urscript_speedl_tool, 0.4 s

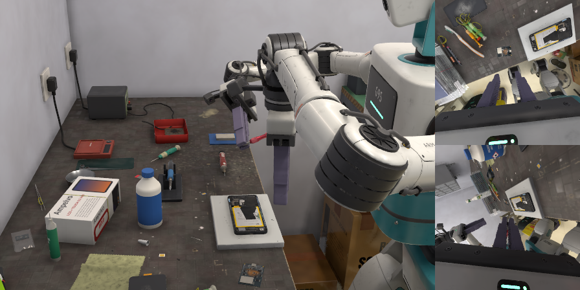R 68 502 1148, 5 42 -91, 50 77 38, 5. L 123 454 818, 4 100 -1, 17 0 99, 40. Base. Camera 646, 0 41 91, 100 -1 0

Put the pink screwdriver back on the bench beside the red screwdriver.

speedl(in_tool([0.061, 0.025, -0.096, -0.77, -0.03, -1.43]), a=5) # right
rq_move(255) # right
speedl(in_tool([-0.034, -0.047, 0.008, 0.00, 0.00, 0.00]), a=5) # left
rq_move(175) # left
set_base([0.000, 0.000, 0.000])
